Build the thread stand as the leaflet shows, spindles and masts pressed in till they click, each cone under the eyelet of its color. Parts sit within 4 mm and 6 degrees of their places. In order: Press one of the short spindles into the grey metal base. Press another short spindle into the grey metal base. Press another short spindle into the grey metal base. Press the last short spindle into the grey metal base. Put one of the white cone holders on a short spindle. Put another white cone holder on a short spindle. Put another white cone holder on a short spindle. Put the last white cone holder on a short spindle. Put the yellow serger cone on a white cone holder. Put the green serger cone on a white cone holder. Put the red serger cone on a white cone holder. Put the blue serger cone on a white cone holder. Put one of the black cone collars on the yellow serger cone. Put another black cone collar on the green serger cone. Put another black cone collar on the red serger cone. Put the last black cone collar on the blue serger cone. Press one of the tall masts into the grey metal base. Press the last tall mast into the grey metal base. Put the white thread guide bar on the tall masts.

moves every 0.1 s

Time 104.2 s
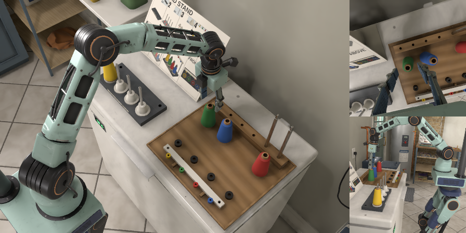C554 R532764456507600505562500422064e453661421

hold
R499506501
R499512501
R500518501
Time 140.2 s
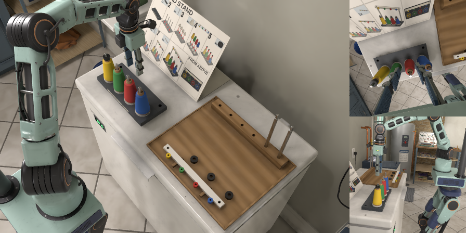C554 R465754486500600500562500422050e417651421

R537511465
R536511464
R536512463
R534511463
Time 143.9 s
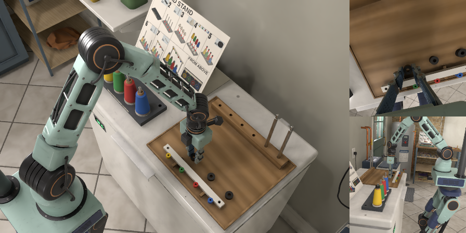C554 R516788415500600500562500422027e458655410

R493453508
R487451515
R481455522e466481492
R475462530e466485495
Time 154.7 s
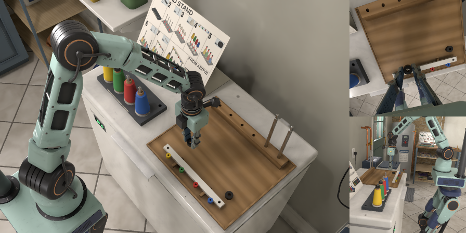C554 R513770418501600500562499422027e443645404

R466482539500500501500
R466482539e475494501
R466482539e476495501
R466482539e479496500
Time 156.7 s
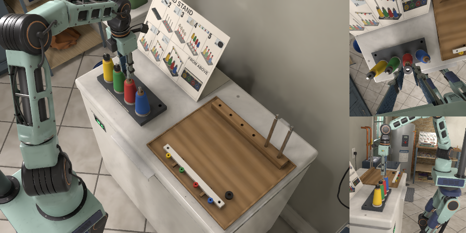C554 R457753482500600500562500422027e415647414

hold
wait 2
R500502500
R500503500
R500504500
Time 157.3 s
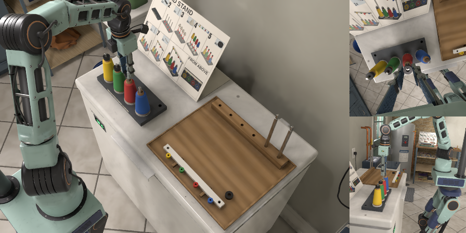C554 R457753482500600499562500422027e415647415

R500504500
R500505500
R500506500
R500508500
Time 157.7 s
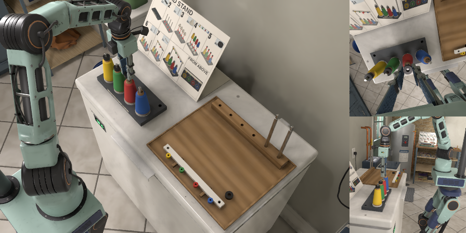C554 R457756482500600499562500422027e415647416

R500509500
R500511500
R500511500
R500509500
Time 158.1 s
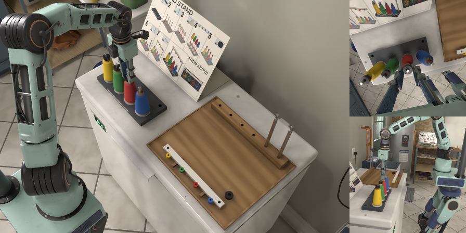C554 R457760482500600499562500422027e415649417

R500507500
hold
hold
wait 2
R500501500500500500517
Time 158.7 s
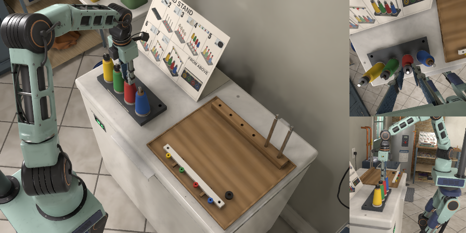C554 R457762482500600500562500422027e415649418

hold
R500500500
hold
hold
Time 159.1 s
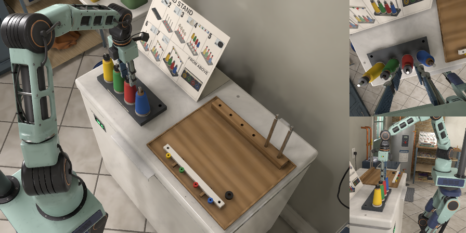C554 R457762482500600500562500422044e415649418

hold
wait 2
R500494500
R500485500
R502475498
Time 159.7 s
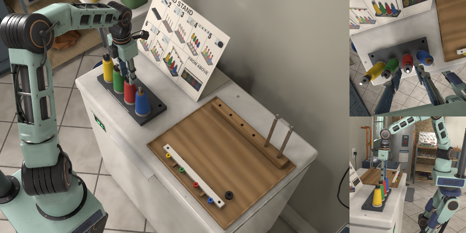C554 R457759482500600500562500422044e415648417

R505468494
R513471486
R522483475
R530496466
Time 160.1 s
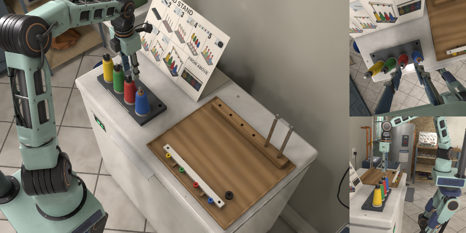C554 R462748476500600500562500422044e417643409

R533505462e510493488
R535510459499500500506e510495491
R535512460
R536512460
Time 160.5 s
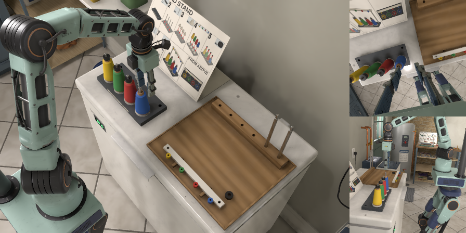C554 R475750461500600500563500422047e422640404

R536511459
R535511460
R534511460
R535512460
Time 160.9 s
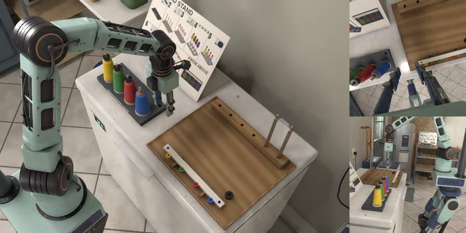C554 R492756441499600500563500422050e430640401

R536512459
R536511460e519505502
R534511461e519506502
R534511460e522507501
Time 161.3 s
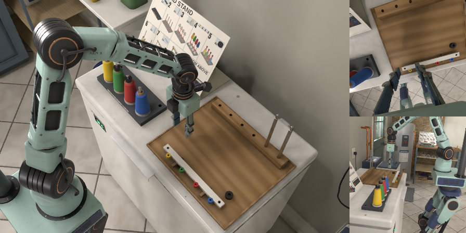C554 R507761424499600500563500422050e439642401

R535511460
R536511460500500499500
R535511460
R534511460
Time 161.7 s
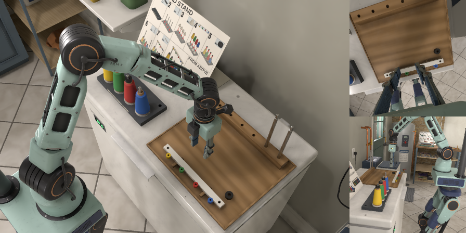C554 R523766406500600500563500422050e451646400

R535512459
R534514461
R533517462e532519495
R530524466
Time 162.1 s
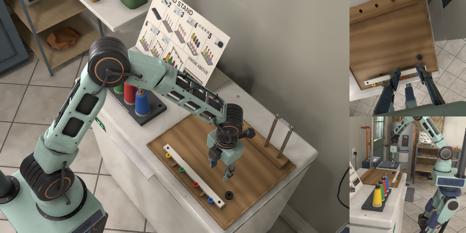C554 R537772389499600500563501422050e466653397

R524533472
R516534482
R508529491
R502520498
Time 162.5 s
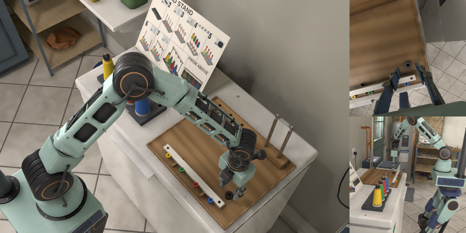C554 R545786380499600500563501422050e477663395

R500511500
R500505500
hold
hold
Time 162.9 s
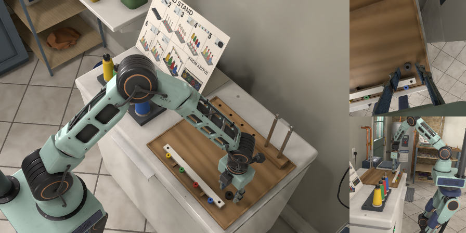C554 R545789380500600500562500422050e479664395

hold
R500506501
R500513501
R500515501
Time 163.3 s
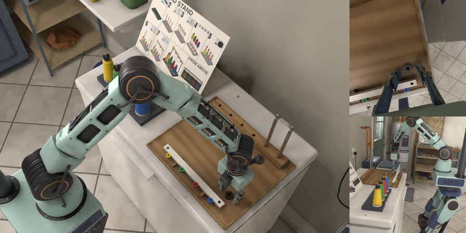C554 R545793380500600500562500422050e480665395

R500511500500499500468
R500506500
R500503500
hold
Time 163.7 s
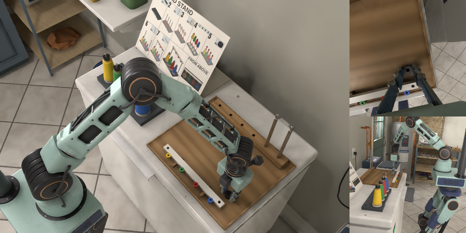C554 R545795381500600500563500422027e481667396

hold
R501491498499501500490
R500480499499501499490
R493469508500500499500
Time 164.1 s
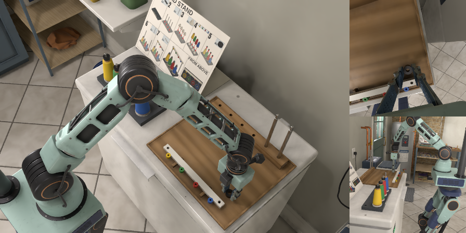C554 R545789381501600500562499422027e479664395

R484465518e474478508
R476470527
R469477536
R466481539
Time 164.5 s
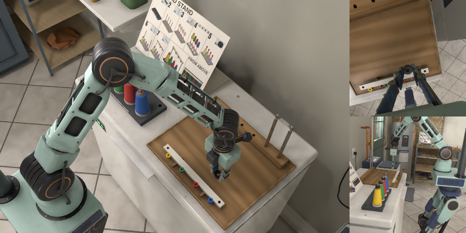C554 R533777394501600500563499422027e466654399

R466482539
R466483539
R465482540
R466482539e468488505
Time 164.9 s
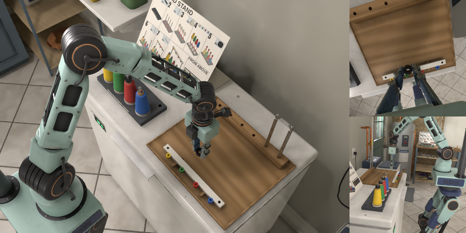C554 R518769411501600499563499422027e450647402

R465482540e469490504
R466483539e471491500
R466483538e474491498
R466482539e476492498
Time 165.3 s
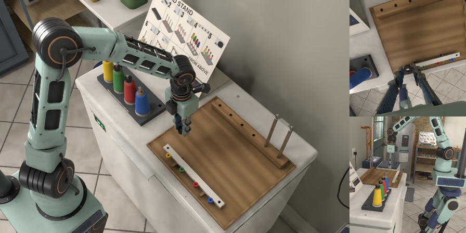C554 R505762426501600499563499422027e437642402

R466482540e478494497
R466483539e480496498
R465482539
R465483539
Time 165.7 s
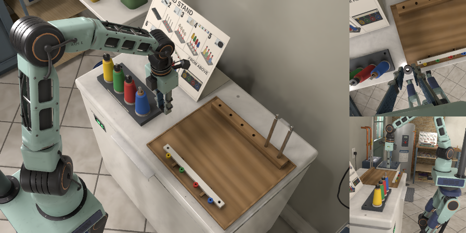C554 R489753445501600499563499422027e427640401

R465482540
R465482540
R467484538
R470492534
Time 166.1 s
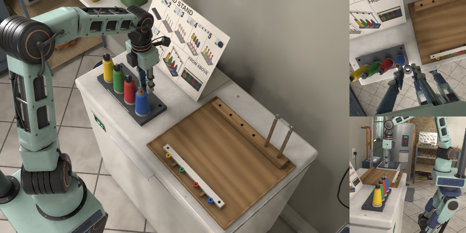C554 R474746462501600499563498422027e421640402

R476501527501500501500
R485511517
R494517507e497506512
R499514502
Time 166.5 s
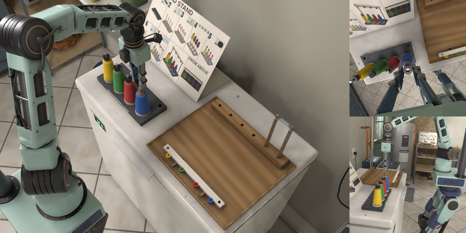C554 R469751468500600499563499422027e419642407

R500508501
R500503500
hold
hold
R499502500
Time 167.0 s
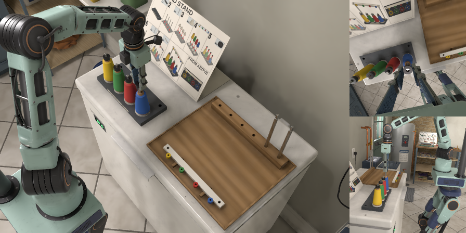C554 R468752468500600500563500422027e419642408

R499504500
R500505500
R500505500
R500505500
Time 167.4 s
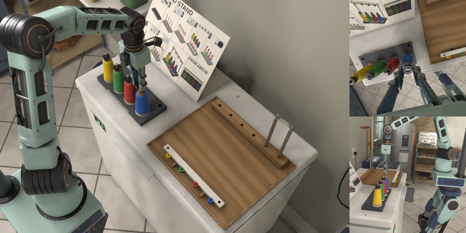C554 R468754468500600500563500422027e419643409

R500506500
R501508500
R500510500
R500511500
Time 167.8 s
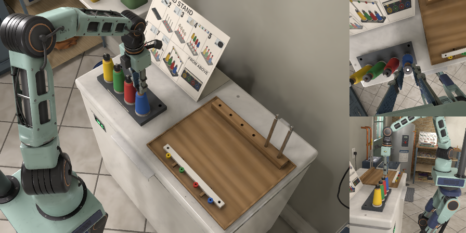C554 R468758468500600500563500422027e419644410

R500511500
R500509500
R500507500
hold
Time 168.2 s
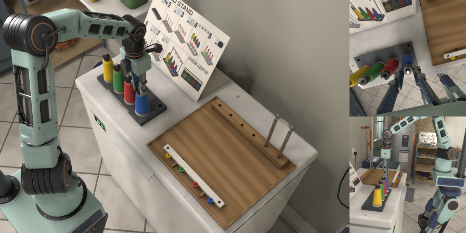C554 R468761468500600500563500422027e419645412

hold
R500501500500500500517
hold
R500500500
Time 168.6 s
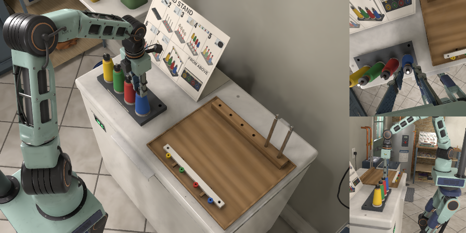C554 R468762468500600500563500422035e419645412

R500497500
R500488500
R501479500
R507471498
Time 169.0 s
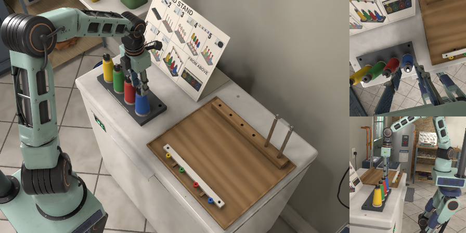C554 R468757468500600500563500422044e419643410

R515467494
R530472488500500499500
R543481483501500498500
R549488481502500498500
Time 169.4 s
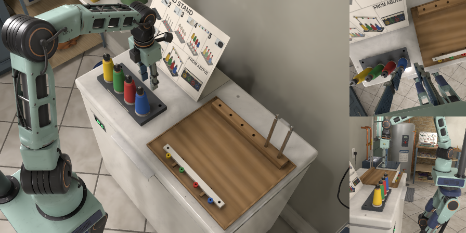C554 R480745463502600501563499422044e423641405

R551490480502500497492e514501499
R552490480503500496500e513502499
R552490481504500495500
R552490480505500494500
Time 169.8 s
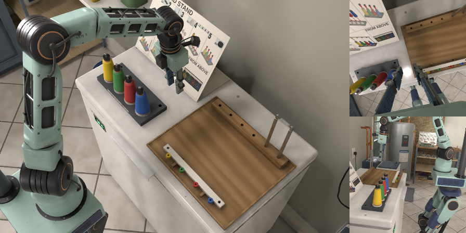C554 R503741455507600506563500422036e430642404

R552490480505500493500
R551490481505500493500
R551490481505500493500
R551490481505500492500
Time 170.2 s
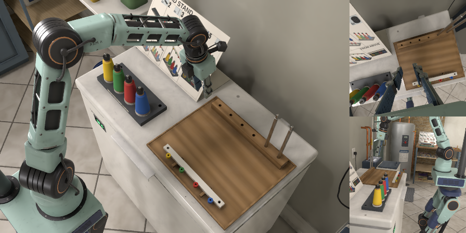C554 R523737447515598512563501422036e438642402

R552489481505500492500
R551490481505500493500
R552490480505500494500e524508499
R551490480505500494500
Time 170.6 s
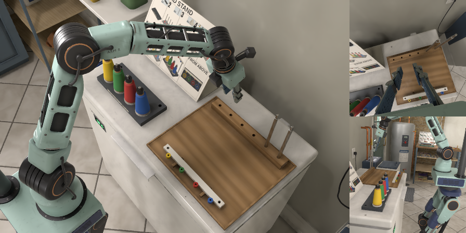C554 R548732437525595521563500422036e448645401

R551490481504500494500
R552490480504500495500
R550491481503500496500
R545497483
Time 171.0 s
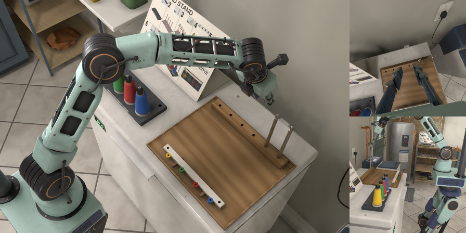C554 R571728429531592525563500423036e463652398

R537505486501500498500
R524514491
R512517495501501499500
R503513499
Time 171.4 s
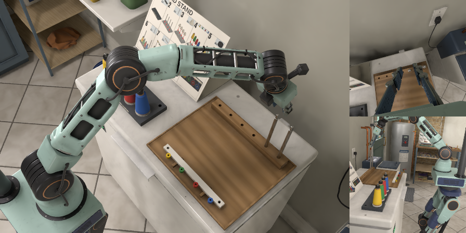C554 R582732424532591526563500423036e473659397

R500508500
hold
hold
hold
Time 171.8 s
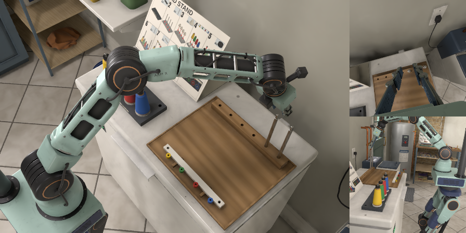C554 R582734424533591526563500422036e473659397

hold
R500510500
R500520501
R500531501e503507507
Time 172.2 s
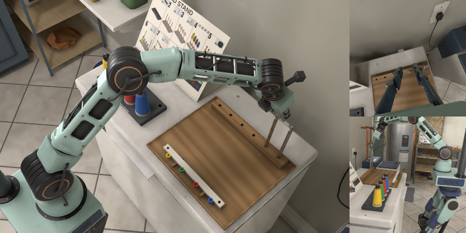C554 R582740425532591526563500422036e473660398

R500536501
R500538500
R500535500500500500488
R500527499
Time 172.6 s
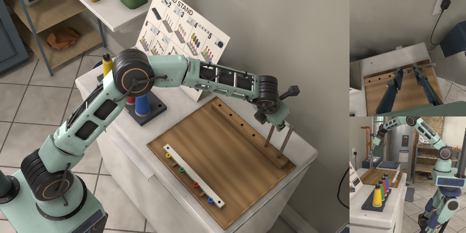C554 R582756425532591526563500422028e476664400

R500519500500500500467
R500509500
hold
R500501501
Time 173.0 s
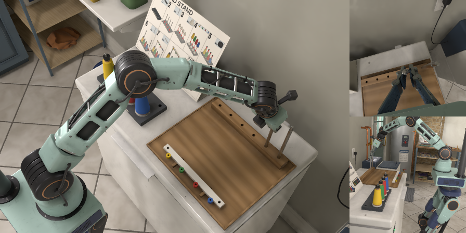C554 R582759425533591526563500422011e477665400

hold
R500501500
hold
R500499500
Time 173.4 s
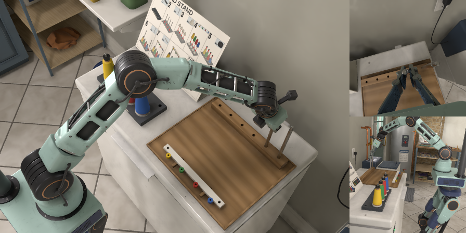C554 R582759425533591526563500422010e477665400

R500491500500500500500
R500479500
R499465501
R497460502
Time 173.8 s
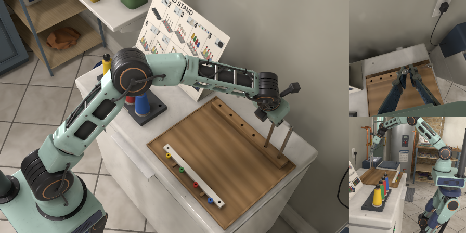C554 R582749425533591526563500422010e475662399

R488466508
R478476516
R467488525e471483511
R460496530e467483513
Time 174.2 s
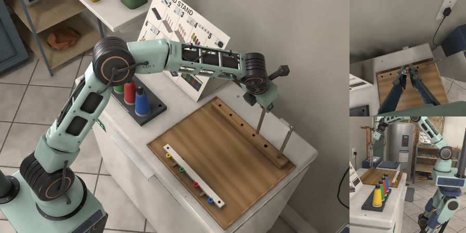C554 R571740433533591527563500422010e466655401

R456501532
R456501531
R456501532
R456501532
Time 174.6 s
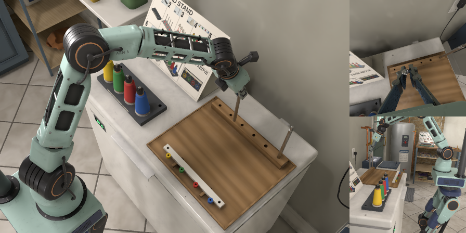C554 R551741447533591526563500422010e451648404

R456501532
R456501532
R456501532e471495507
R457501532
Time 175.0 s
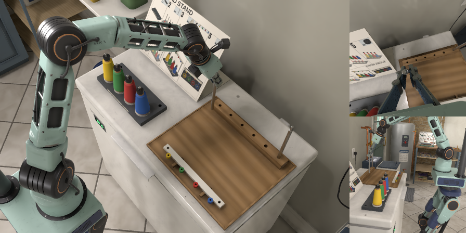C554 R532741461533591526563500422010e438644406

R456501533
R456501532
R456501531
R456501531
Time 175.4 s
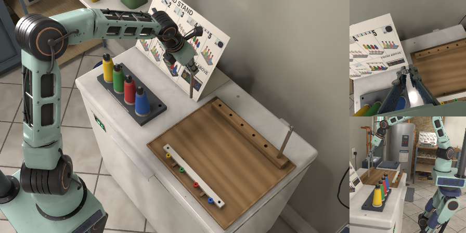C554 R513742475533591526563500422010e427643408

R456501532
R456501532e474505510
R455501533
R455501533
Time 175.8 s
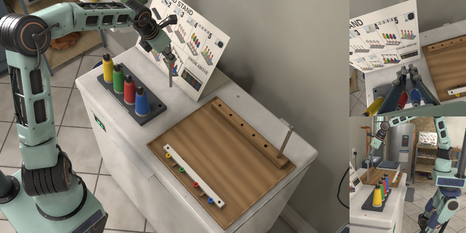C554 R496742487533591526563499422010e415645412

R456502532
R457502531
R456501531
R455501532
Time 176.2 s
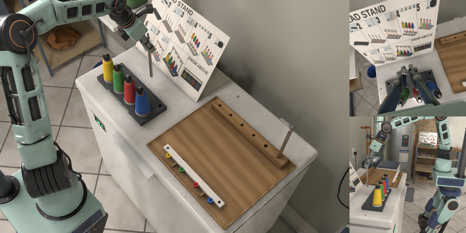C554 R474743503533591526563499422010e406649416

R456501532
R456501532e477516513
R455501532
R456503531
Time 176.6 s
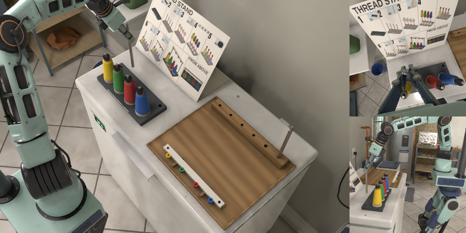C554 R458743515533591525563499422010e396656422

R460508529
R466513524
R480518515
R491519507
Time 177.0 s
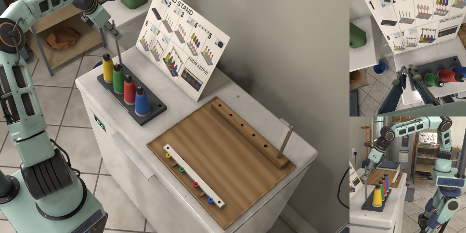C554 R443750526533591525563499422010e391664428

R498514502
R499507500
R500503499
hold
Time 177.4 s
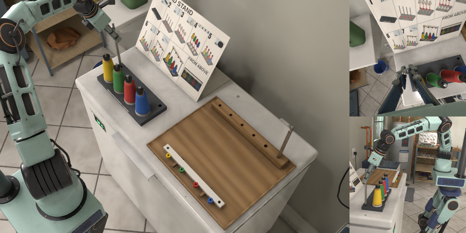C554 R443753526533591526563499422010e390665429

hold
hold
R500502500
R500504500
R500505500
